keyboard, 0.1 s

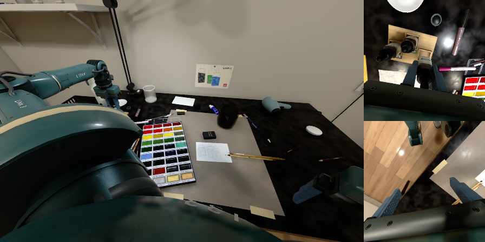R 298 301 45, 0 100 0, -70 0 72, 110. L -371 384 555, 1 100 0, 99 -1 -14, 29. Base. Head 46 41. Camera 477, 0 66 75, 100 0 0

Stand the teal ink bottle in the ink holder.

L> f5 x29
